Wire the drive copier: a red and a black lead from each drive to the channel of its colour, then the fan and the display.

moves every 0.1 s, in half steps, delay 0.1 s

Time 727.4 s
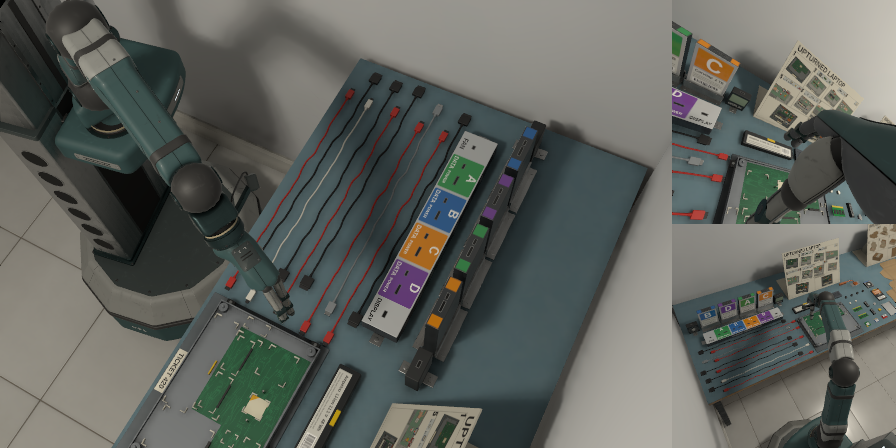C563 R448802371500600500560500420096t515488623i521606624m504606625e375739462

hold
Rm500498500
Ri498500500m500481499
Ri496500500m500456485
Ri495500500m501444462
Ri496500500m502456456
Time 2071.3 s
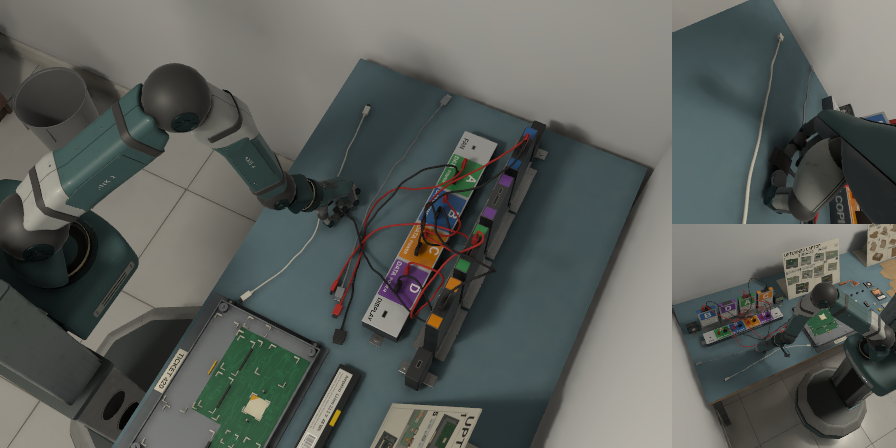C563 R478858433517597480576499564009t517529606i518563607m506544567e426722413

R502502496519530513500
R503500497519530513500m500500499
R503500497519530510500
R502502496519530508500t500500499
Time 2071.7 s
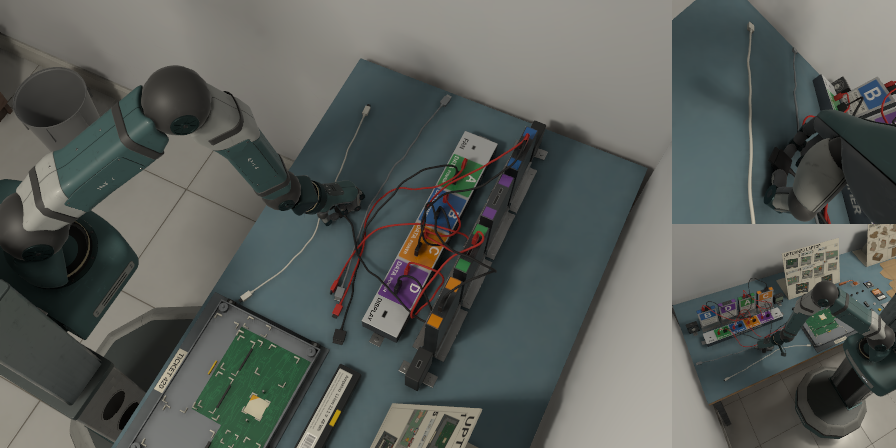C563 R478858433505600492589500546009t517530606i518564608m506544566e426722411

R499502496519530508500m500500501
R500502497519530508500
R500502497519530508500
R500500497521530506500m500500501
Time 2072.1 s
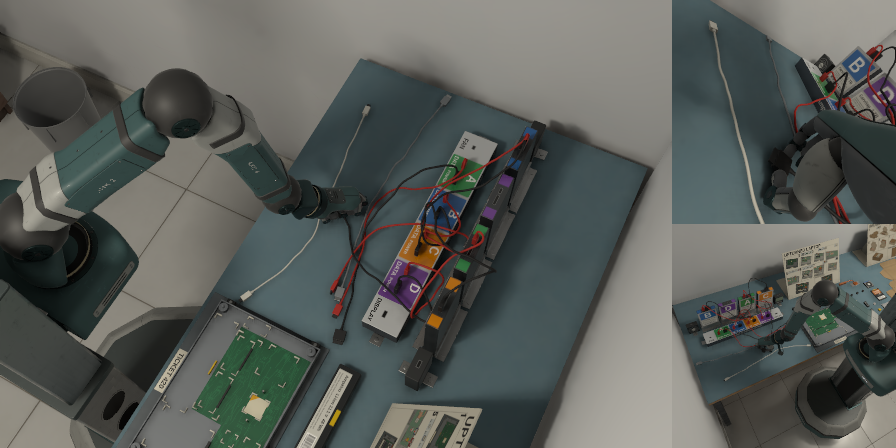C563 R477858433499600506597500525009t517529606i518563608m506544567e427722410

R500500497521530504500
R500502497523530502500
R497502497523528502500
R497502497523528500500
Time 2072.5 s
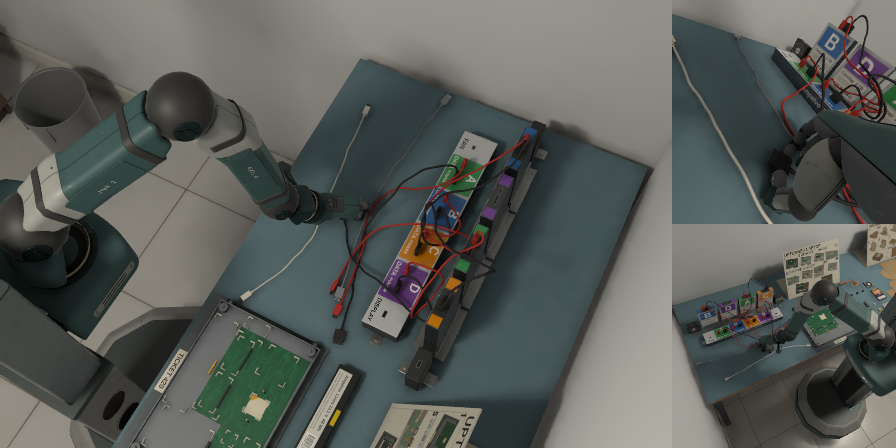C563 R477858433499597522600500503009t517529606i518563608m506544568e427723409

R499502498524528498500
R499502498524528498500
R497504497526526497500
R497504497525526495500
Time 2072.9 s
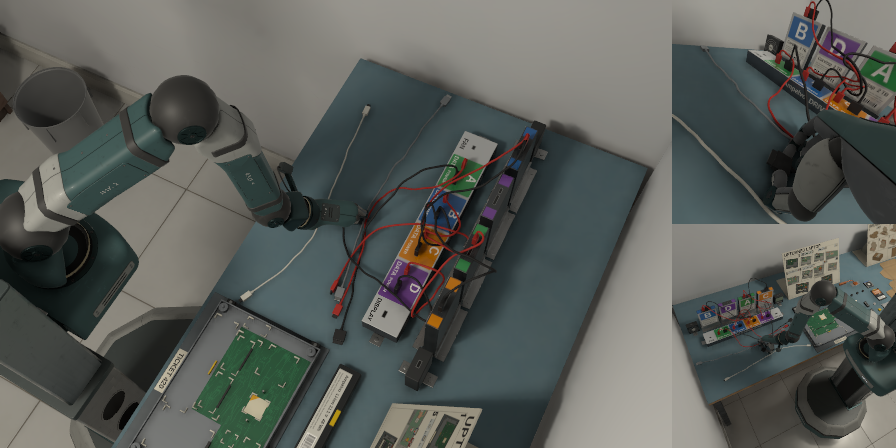C563 R477858433507592539598499483009t517529606i518563608m506544568e429725409

R497504497526524494500
R499504498522518495500t501501500
R499504498512510498500m500500499
hold
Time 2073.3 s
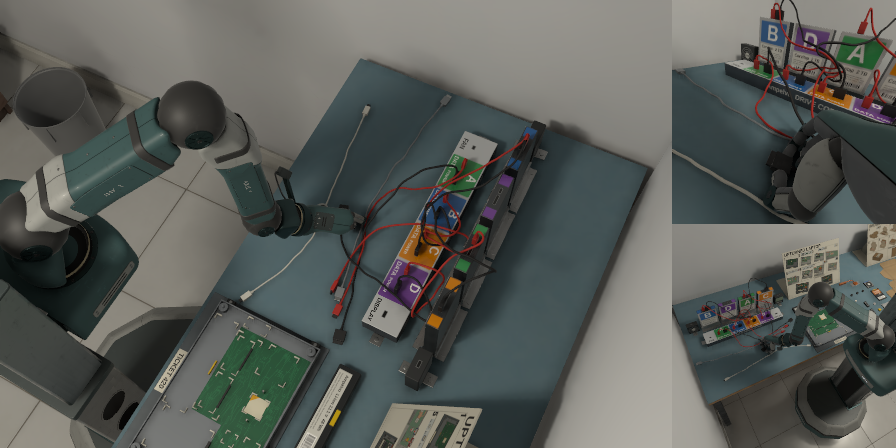C563 R477858433516585551595500470009t518529606i518563608m506544568e430728409

hold
Rt500502499i501496498
Rt500506498i501493497
Rt501510496i502490495m500501498
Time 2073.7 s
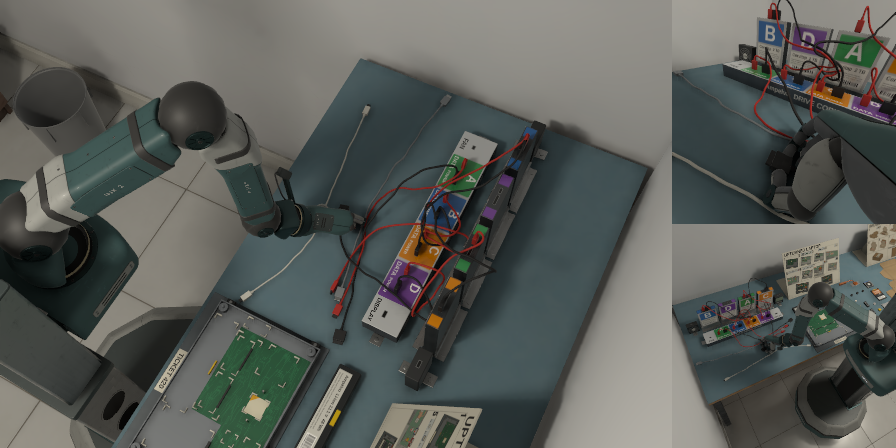C563 R477858433516585551595500469008t518530606i518563607m506544567e431728409

hold
Rt501511496i502489496m500500497
Rt500511496i502489496m500500498
hold
hold
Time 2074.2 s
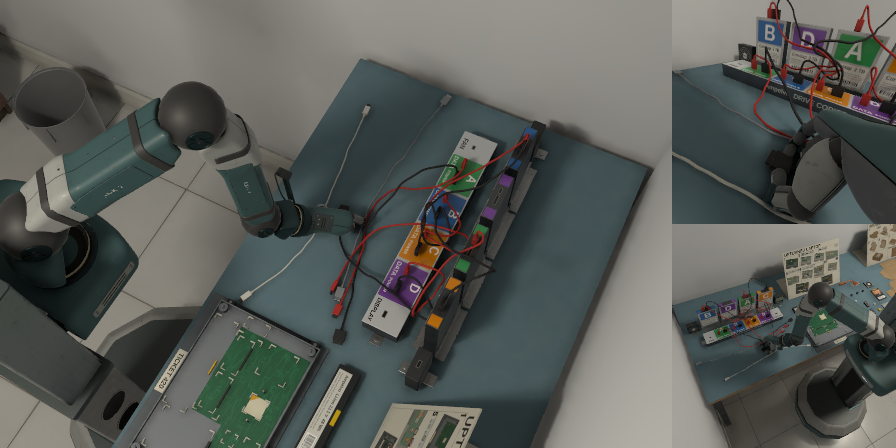C563 R477858433516585551595500469008t519530606i518562607m506544564e431728409

R500504503489488496500t500509496i501490496m500501499
R497504505479478494500t500507497i501492497
R497506505474474493500t499505498i500493497
R497506505474474493500t499503499i501494498
